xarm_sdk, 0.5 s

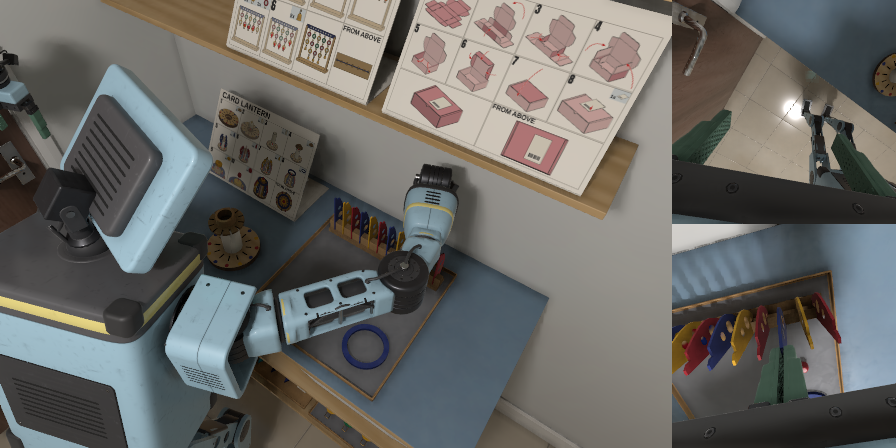R 532 -562 187, 0 -1 -100, -36 -93 0, 3. L 377 414 463, 0 1 -100, 0 -100 -1, 110. Base. Camera -287 -538 1157, 63 17 -76, 26 -97 0
right.set_servo_cartesian([531.5, -562.2, 186.7, 179.8, -0.2, -21.2])
right.set_gripper_position(20)
left.set_servo_cartesian([377.2, 413.8, 462.9, -179.4, 0.1, 0.2])
left.set_gripper_position(850)
base.move(0.0, 0.0, 0.0)

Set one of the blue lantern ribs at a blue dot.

right.set_servo_cartesian([454.6, -512.8, 217.2, 180.0, -0.4, -14.3])
right.set_gripper_position(0)
left.set_servo_cartesian([377.1, 413.9, 463.0, -179.4, 0.1, 0.2])
base.move(-0.1, -0.1, 0.0)
